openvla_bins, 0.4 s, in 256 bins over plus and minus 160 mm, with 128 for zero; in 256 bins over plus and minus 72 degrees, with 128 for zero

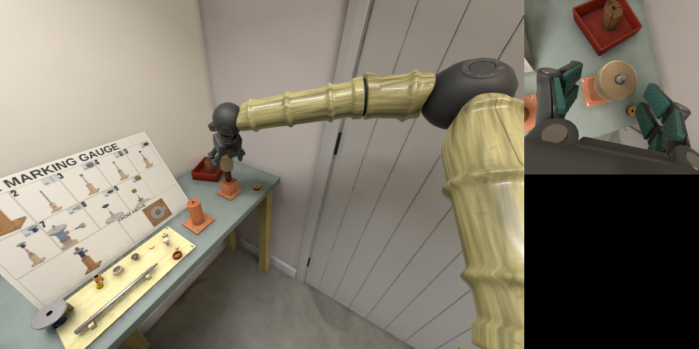R -135 -60 720, -19 39 90, 86 -37 34, 84. Base. Camera 535, 0 -83 -56

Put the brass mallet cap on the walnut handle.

137 120 106 124 119 102 192 128 128 128
